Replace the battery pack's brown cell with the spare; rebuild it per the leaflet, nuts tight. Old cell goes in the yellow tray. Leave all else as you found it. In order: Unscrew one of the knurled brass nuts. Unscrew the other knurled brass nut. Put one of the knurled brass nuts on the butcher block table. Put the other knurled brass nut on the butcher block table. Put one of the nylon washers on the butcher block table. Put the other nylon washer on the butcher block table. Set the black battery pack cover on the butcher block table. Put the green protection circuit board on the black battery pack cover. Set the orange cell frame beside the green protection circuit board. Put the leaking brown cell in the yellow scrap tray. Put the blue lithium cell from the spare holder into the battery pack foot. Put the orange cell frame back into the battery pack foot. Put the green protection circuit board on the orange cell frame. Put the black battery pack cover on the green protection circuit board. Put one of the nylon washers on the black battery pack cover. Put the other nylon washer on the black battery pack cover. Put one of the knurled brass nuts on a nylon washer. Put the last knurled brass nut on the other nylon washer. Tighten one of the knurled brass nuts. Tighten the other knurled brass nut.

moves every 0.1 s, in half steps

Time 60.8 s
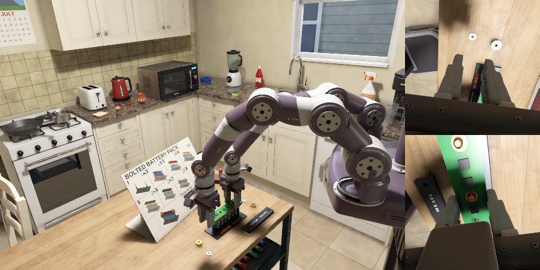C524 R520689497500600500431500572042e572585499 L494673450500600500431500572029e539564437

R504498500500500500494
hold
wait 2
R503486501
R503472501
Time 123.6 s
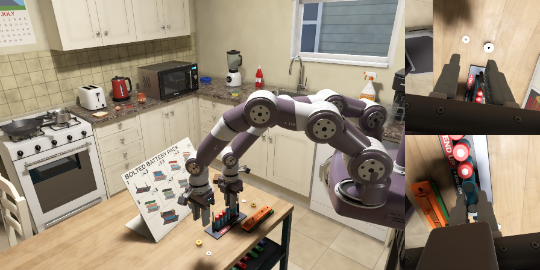C524 R518690495500600500431500572017e571587498 L489671451500600500430500572036e538565437

R502496500
hold
R502500500
R504502498
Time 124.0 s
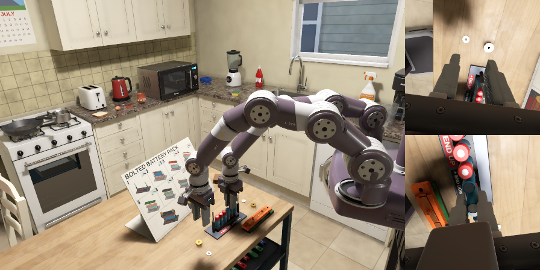C524 R518690495500600500431500572017e571588498 L489671451500600500430500572036e538565437

R504504498
R504506500
R504508502
R502510502
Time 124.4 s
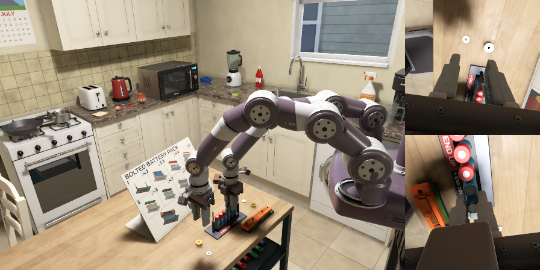C524 R518692495500600500431500572017e571589498 L489671451500600500430500572036e538565437

R502508500
R502508500
R504508500
R504508500
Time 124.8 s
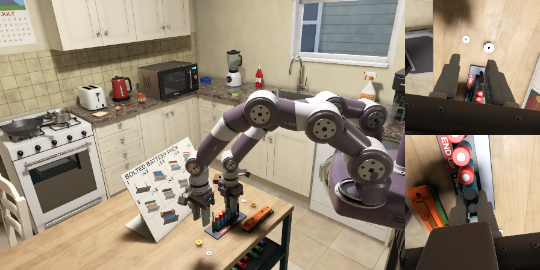C524 R518694495500600500431500572017e571591498 L489671451500600500430500572036e538565437

hold
hold
hold
R502498502500500500500
hold
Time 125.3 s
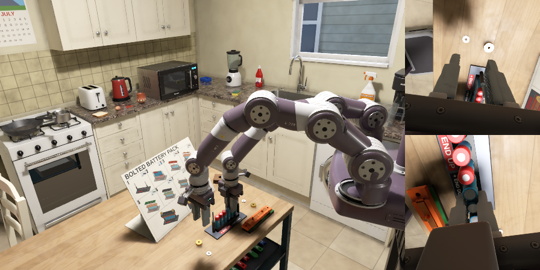C524 R518694495500600501430499572017e571591498 L489671451500600500430500572036e538565437

hold
hold
R502498500500500500512
hold
hold
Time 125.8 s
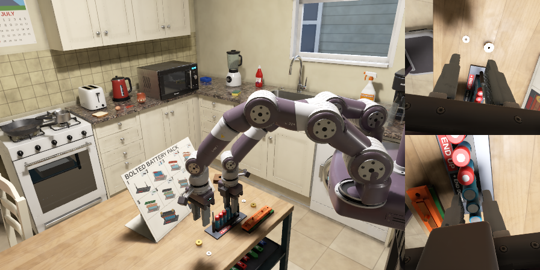C524 R518694495500600501430500572029e571591497 L489671451500600500430500572036e538565437

hold
hold
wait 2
R504476502
R508452502498500500503
